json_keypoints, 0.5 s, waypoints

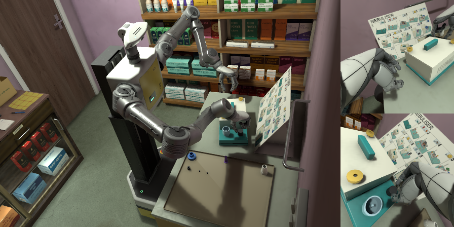R 601 -13 91, 1 -1 -100, 73 69 0, 18, tips 15 27 134, 16 76 135, 7 47 80, -11 44 71. L 462 289 110, 9 -36 -93, -99 3 -11, 31, tips 15 -27 134, 26 -74 135, 7 -74 135, -11 -44 71. Base. Camera 832 -1061 1168, -39 65 -65, 91 37 -18
{"right": {"points": [599.7, -11.0, 210.9, 586.6, -25.9, 91.0, 614.5, 0.6, 90.8], "thumb": [14.7, 26.6, 133.7], "index": [16.4, 75.7, 135.4], "middle": [6.5, 46.6, 80.2], "ring": [-11.0, 43.9, 70.8]}, "left": {"points": [451.1, 332.6, 221.0, 437.0, 289.6, 106.9, 487.6, 288.1, 112.6], "thumb": [14.8, -27.3, 133.6], "index": [25.9, -74.5, 135.2], "middle": [6.7, -74.3, 134.8], "ring": [-10.9, -43.5, 70.9]}, "base": [0.0, 0.0, 0.000]}

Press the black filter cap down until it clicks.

{"right": {"points": [602.5, -12.0, 212.9, 592.6, -21.3, 92.9, 612.3, -2.4, 92.9], "thumb": [16.0, 33.9, 134.5], "index": [16.5, 66.3, 135.5], "middle": [6.4, 47.0, 79.9], "ring": [-11.0, 43.8, 70.5]}, "left": {"points": [451.2, 332.0, 221.4, 437.1, 289.0, 107.4, 487.6, 287.5, 113.0], "thumb": [14.6, -27.2, 133.6], "index": [25.8, -74.2, 135.3], "ring": [-10.9, -43.5, 71.0]}}
